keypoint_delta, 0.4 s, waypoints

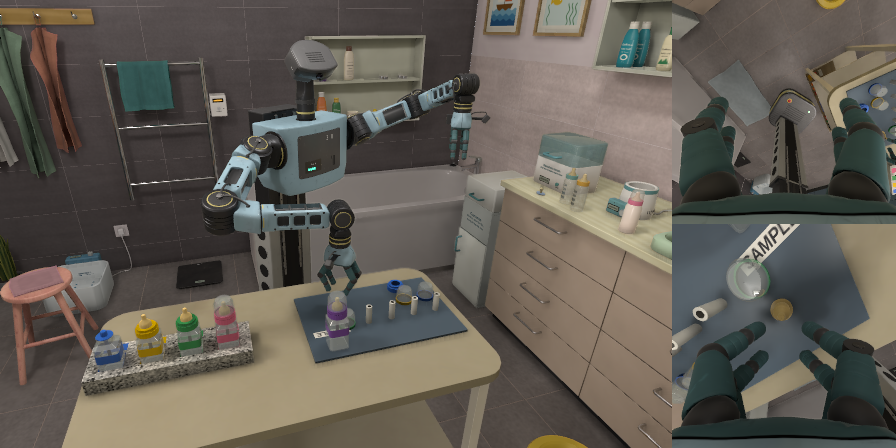R 7 666 1015, -1 100 0, -93 -1 35, 36, tips 19 -26 131, 19 26 131, -19 26 131, -19 -26 131. L 421 388 1434, 0 100 0, -21 0 -98, 112, tips 19 66 131, 19 -66 131, -19 -66 131, -19 66 131. Base. Camera 757, 0 42 91, 100 0 0

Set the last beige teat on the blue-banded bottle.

R503564502505500498496501499t500500500i500500500m500500500r500500500 L500500500 B500500500
